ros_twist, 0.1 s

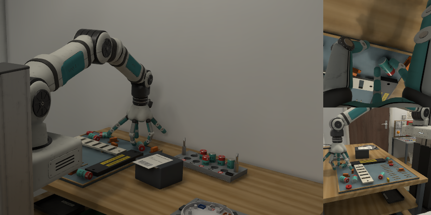R 791 77 37, 6 5 -100, -75 -65 -8, 62, tips 0 -39 147, 113 -37 129, 23 31 147, -23 32 146, -113 -36 129. Base. Camera -782 -792 644, 87 43 -26, 45 -89 4

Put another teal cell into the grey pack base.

twist: {linear: {x: -0.001, y: 0.001, z: -0.019}, angular: {x: 0.00, y: 0.00, z: 0.00}}
gripper: {position: 0.062}
thumb: {thumb_x: 0.000, thumb_y: 0.000, thumb_z: 0.000}
index: {index_x: 0.000, index_y: 0.000, index_z: 0.000}
middle: {middle_x: 0.000, middle_y: 0.000, middle_z: 0.000}
ring: {ring_x: 0.000, ring_y: 0.000, ring_z: 0.000}
little: {little_x: 0.000, little_y: 0.000, little_z: 0.000}
cmd_vel: {linear: {x: 0.000, y: 0.000}, angular: {z: 0.00}}
